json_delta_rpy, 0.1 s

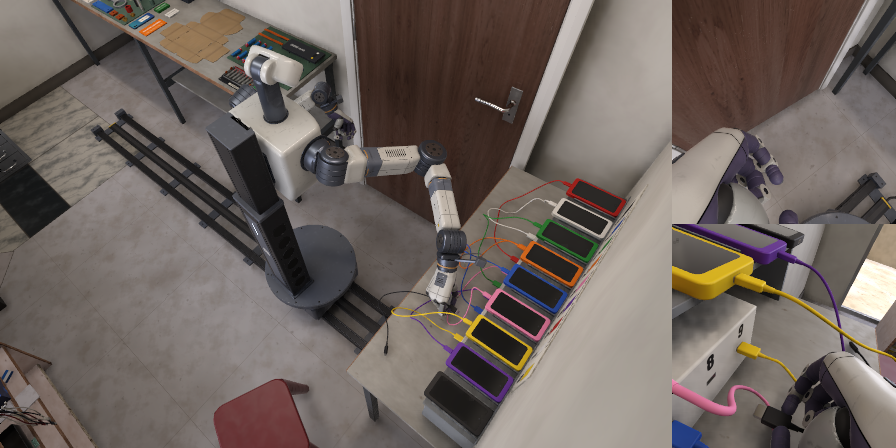R 60 -723 823, 1 -37 -93, -99 -13 4, 5, tips 18 33 106, 18 60 108, 6 45 63, -10 43 56, -22 41 51. L 365 63 783, -51 -44 -74, -86 21 46, 14, tips 17 -26 106, 17 -67 108, 7 -43 74, -10 -40 66, -21 -39 60. Base. Camera -444 -924 2104, 31 45 -84, 72 -69 -10

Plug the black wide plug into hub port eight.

{"right": {"position": {"x": -0.6, "y": -0.5, "z": -0.4}, "grip": 0.00, "thumb": {"thumb_x": 0.0, "thumb_y": -1.0, "thumb_z": 0.5}, "index": {"index_x": 0.0, "index_y": 1.0, "index_z": 0.5}}}
